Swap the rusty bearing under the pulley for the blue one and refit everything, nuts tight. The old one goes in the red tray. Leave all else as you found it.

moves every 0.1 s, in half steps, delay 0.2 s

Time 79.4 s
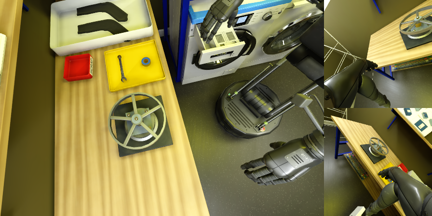C572 R549621368500600500419501441096t515488623i521606624m504606625r487607622l472604602e583593457 L568624250500600500581500559096t515512623i521394624m504394625r487393622l472396602e663578236

R503496500e510458507 L503496500e502472506
Re509458506 Le502474506
Re506458505 Le502474506
Re506458505 Le501474504
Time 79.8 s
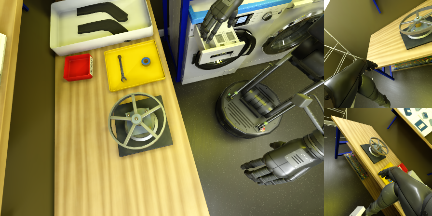C572 R549621368500600500419500441096t515488623i521606624m504606625r487607622l472604602e585585459 L568624250500600500581500559096t515512623i521394624m504394625r487393622l472396602e663572237

Re505456504 Le501474504
Re504456502 L504498499e501474504
R504496499e503462500 Le500478503
Re501470502 Le500482503
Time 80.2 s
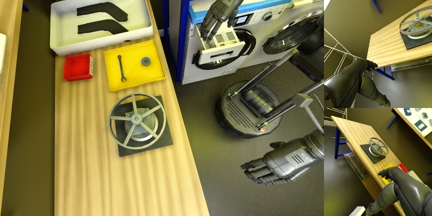C572 R549621368500600500419500441096t515488623i521606624m504606625r487607622l472604602e586576459 L568623250500600500581500559096t515512623i521394624m504394625r487393622l472396602e663567238

Re500474500 Le498484504
Re500476500 Le500484503
Re500478500 Le498488501
R503496500e500482500 L502496499e498490501
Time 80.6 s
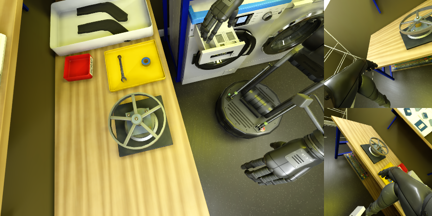C572 R550621368500600500419500441096t515488623i521606624m504606625r487607622l472604602e586569459 L568624250500600500581500559096t515512623i521394624m504394625r487393622l472396602e663563239

Re500484500 L502494499e498490501
Le498494501
hold
hold
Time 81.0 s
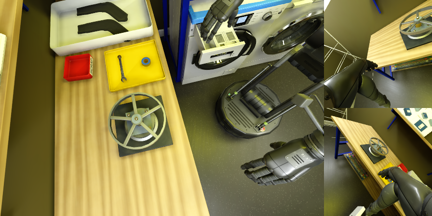C572 R550621368500600500419500441096t515488623i521606624m504606625r487607622l472604602e586565459 L568623250500600500581500559096t515512623i521394624m504394625r487393622l472396602e663561240

hold
hold
hold
Li499500500m500513500r500505501
Li497500500m500539491r500528499l501515506
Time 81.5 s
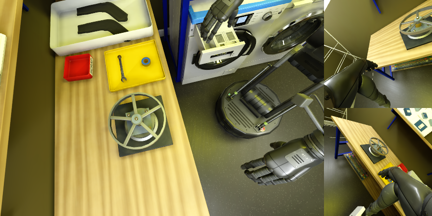C572 R550621368500600500419500441096t515488623i521606624m504606625r487607622l472604602e586565459 L568623250500600500581500559096t515512623i521394624m504394625r487393622l472396602e663560240

Li495500500m501556468r501559478l505546502
Li495500500m502544454r502557452l507562477
Lm502520462r503531449l505545454
Ll502516461
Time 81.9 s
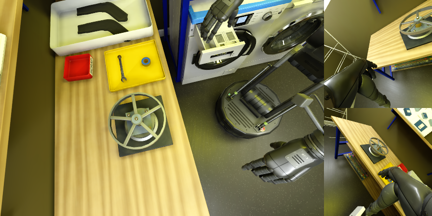C572 R550621368500600500419500441096t515488623i521606624m504606625r487607622l472604602e586565459 L568623250500600500581500559077t515512623i517395624m505446604r487443609l475431608e663560240

Lm500501494l500500480
hold
Lr500500499
Ll501500498
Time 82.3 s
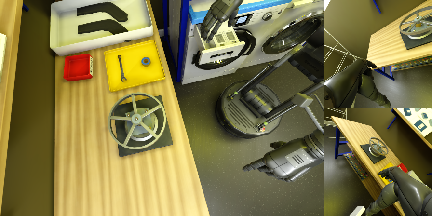C572 R550621368500600500419500441096t515488623i521606624m504606625r487607622l472604602e586565459 L568623250500600500581500559072t515512623i515395624m506456575r490460567l478461562e663560240

Ri499500500m500495500r500499500
Ri497500500m500471496r500482501l500495503
Ri495500500m501447477r501452490l503467506
Rm502449460r502439461l507440489
Ri497500500m502471457r502458450l507444459
Rm501491473l502473455
